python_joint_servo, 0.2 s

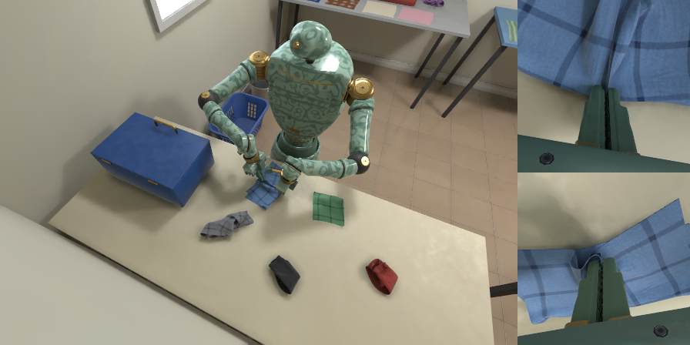R joints 94 29 -90 97 -115 76 -38, 533 -30 27, 4 38 -92, -99 11 0, 2. L joints 78 22 -64 89 111 -119 3, 552 79 25, -3 -15 -99, -99 11 1, 2. Torso joints 203. Base. Camera 1087 205 960, -51 -23 -83, -43 90 1
right.servo_j([1.635, 0.503, -1.570, 1.700, -2.015, 1.321, -0.657])
right.gripper.move(0.002)
left.servo_j([1.362, 0.388, -1.116, 1.549, 1.934, -2.086, 0.054])
left.gripper.move(0.002)
torso.move(0.203)
base.move(0.000, 0.000, 0.000)

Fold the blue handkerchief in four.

right.servo_j([1.634, 0.503, -1.570, 1.701, -2.016, 1.321, -0.656])
right.gripper.move(0.042)
left.servo_j([1.361, 0.389, -1.116, 1.550, 1.933, -2.085, 0.054])
left.gripper.move(0.042)
